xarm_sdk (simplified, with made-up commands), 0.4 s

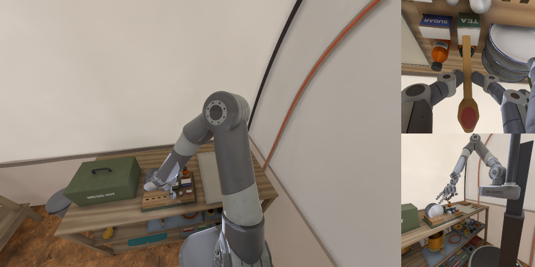R 523 181 219, 57 -7 -82, 9 100 -2, 9, tips 0 -18 175, 30 100 174, 0 14 177, -30 100 175. Base. Camera 22 134 959, 74 -21 -64, -27 -96 0
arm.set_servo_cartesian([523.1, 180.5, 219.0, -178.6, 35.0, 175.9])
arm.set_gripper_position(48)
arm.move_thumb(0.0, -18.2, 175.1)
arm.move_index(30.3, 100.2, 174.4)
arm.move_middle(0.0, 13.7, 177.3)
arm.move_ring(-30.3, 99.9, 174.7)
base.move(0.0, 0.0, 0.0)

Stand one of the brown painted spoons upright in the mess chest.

arm.set_servo_cartesian([496.7, 240.9, 182.8, -176.4, 48.8, 178.8])
arm.set_gripper_position(0)
arm.move_thumb(0.0, -9.1, 171.7)
arm.move_index(30.3, 99.8, 174.6)
arm.move_middle(0.0, -1.0, 170.7)
arm.move_ring(-30.3, 99.8, 174.8)
base.move(0.1, 0.0, 0.0)
